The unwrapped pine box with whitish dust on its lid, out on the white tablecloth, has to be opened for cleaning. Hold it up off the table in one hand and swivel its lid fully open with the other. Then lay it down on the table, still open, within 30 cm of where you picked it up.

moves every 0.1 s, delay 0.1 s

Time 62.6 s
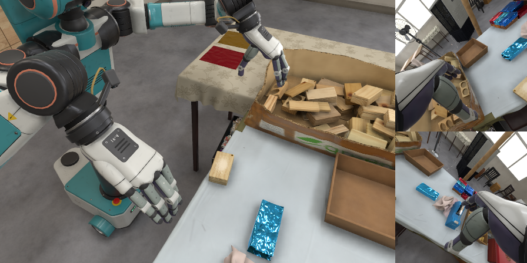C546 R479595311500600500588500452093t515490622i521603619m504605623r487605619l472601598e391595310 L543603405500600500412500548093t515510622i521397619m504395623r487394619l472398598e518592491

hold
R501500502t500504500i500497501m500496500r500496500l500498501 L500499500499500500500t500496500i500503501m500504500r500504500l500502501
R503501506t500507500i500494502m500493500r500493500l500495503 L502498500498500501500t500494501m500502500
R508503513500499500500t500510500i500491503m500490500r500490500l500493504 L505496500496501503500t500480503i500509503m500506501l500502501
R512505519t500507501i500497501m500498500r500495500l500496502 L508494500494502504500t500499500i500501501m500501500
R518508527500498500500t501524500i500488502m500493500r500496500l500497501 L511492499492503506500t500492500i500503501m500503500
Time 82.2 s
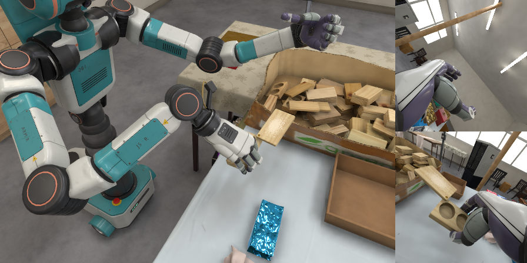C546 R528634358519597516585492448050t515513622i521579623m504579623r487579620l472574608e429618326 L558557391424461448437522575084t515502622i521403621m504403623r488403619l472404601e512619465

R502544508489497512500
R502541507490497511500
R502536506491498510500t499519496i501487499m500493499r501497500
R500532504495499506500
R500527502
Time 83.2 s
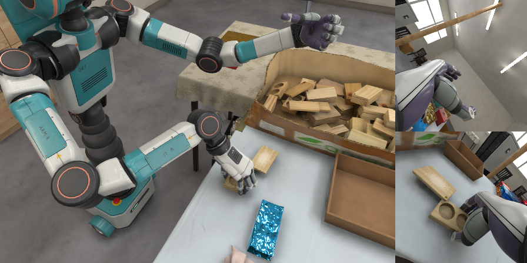C546 R528662361500600500588500452051t514513622i522578623m504579623r488580620l472574608e434625333 L558557391424461448437522575084t515502622i521403621m504403623r488403619l472404601e512619465

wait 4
Rt501519496i499488499
hold
hold
R500501500t500510498i500494499m500496499r500498500
R500502500t499500500i501500500m500499500r501500500
Rt500499500m500501500r500501500l500501500
R499501500t500499500i500501500m500501500r500501500
R499496500t500499500m500501500r500501500l500502500
R499489500t500499500i500501500m500501500r500502500l500502500e501492497
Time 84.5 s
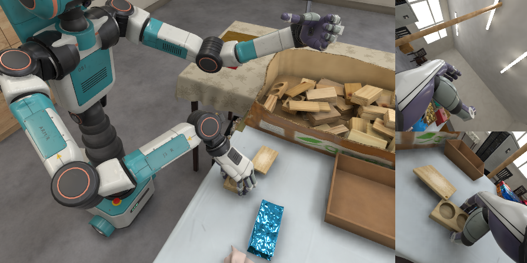C546 R528662361500600500588500452054t514512623i522581623m504581623r488581620l472574608e434625333 L558557391424461448437522575084t515502622i521403621m504403623r488403619l472404601e512619465

R500478500t500495499i500505500m500505500r500505500l500506499
R499469499t500493499i500509500m500509500r500509500l500509498
R494461496t500491500i499512499m500511500r500511500l500513497
R489458493t500492500i499510498m500510500r500510500l500514495
R484459489t501495500m500506500
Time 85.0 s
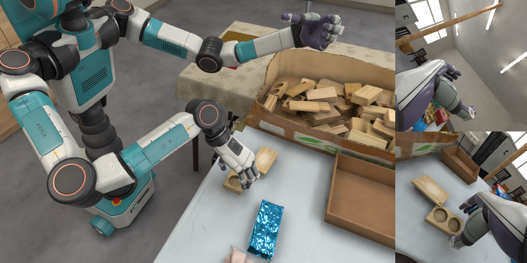C546 R526647360500600500588500452073t514503622i522591622m504591623r488592620l472587605e434617329 L558557391424461448437522575084t515502622i521403621m504403623r488403619l472404601e512619465

R481463487i500502500e489481486
R484473489l500502499
R490483493
R496492498
hold
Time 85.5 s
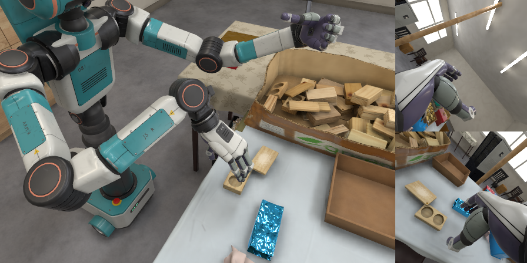C546 R519633355500600500588500452081t515500622i521595622m504595623r488596620l472594602e430611325 L558557391424461448437522575084t515502622i521403621m504403623r488403619l472404601e512619465

hold
hold
hold
hold
hold
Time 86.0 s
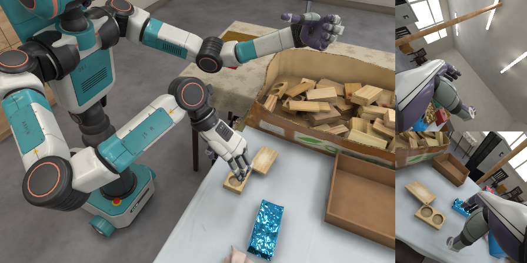C546 R519633355500600500588500452081t515500622i521595622m504595623r488596620l472595602e430611325 L558557391424461448437522575084t515502622i521403621m504403623r488403619l472404601e512619465

hold
hold
R499499500
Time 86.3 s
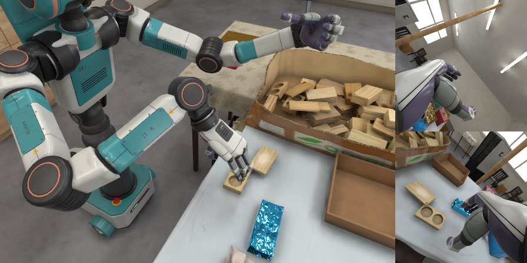C546 R519633355500600500588500452081t515500622i521595622m504595623r488596620l472595602e430611325 L558557391424461448437522575084t515502622i521403621m504403623r488403619l472404601e512619465

done
